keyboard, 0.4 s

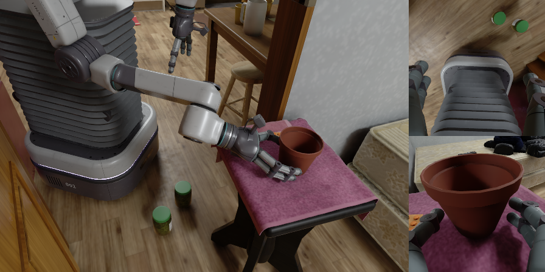R 224 450 465, 95 31 -9, -10 0 -100, 89, tips 0 -55 146, 12 51 147, -12 50 147. L -69 398 877, -13 99 4, -27 0 -96, 126, tips 0 75 145, 12 -74 147, -12 -74 147. Camera 1012, 3 64 77, 100 -5 0

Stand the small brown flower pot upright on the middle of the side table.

R> a52 r41 w5 z31 thumb 0 -8 0 index 0 8 0 middle 0 9 -1
